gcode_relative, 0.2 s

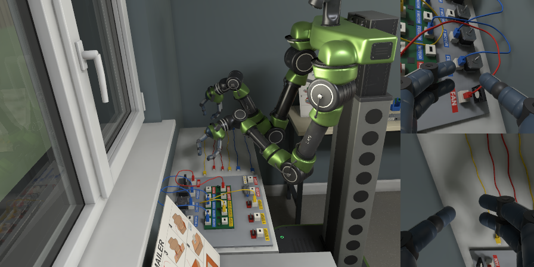R 514 -245 231, 29 -20 -93, -92 21 -33, 26, tips 0 -22 145, 12 21 146, -12 21 147. L 534 37 159, 44 69 -58, 89 -24 39, 27, tips 0 23 145, 12 -21 146, -12 -21 146. Base. Camera 457 1300 877, 6 -90 -44, -100 -3 -8

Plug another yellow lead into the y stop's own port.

T1 G91 G1 X-1.3 Y-37.3 Z11.5 A-9.0 B4.2 C3.1 S26.0
T2 G91 G1 X16.7 Y-37.7 Z-17.4 A4.9 B9.5 C-1.0 S26.8
